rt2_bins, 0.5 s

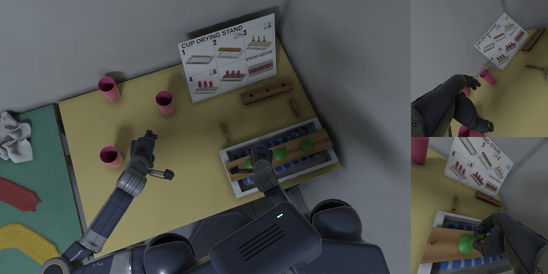R 368 -133 932, 0 0 -100, 95 -31 0, 6, tips 15 35 124, 23 55 125, 6 56 125, -10 43 56, -22 42 51. L 441 241 1073, 15 -4 -99, -96 24 -15, 88, tips 15 4 124, 23 -98 125, 6 -98 125, -10 -40 66, -21 -39 59. Base. Camera 107 113 2173, 30 -6 -95, -20 -98 0

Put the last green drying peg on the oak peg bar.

0 128 128 135 128 128 128 224 128 118 130 129 135 130 128 135 130 128 128 128 128 128 128 148 195 115 108 141 197 22 128 128 128 128 128 128 128 128 128 128 128 128 128 128 128 128 128 128
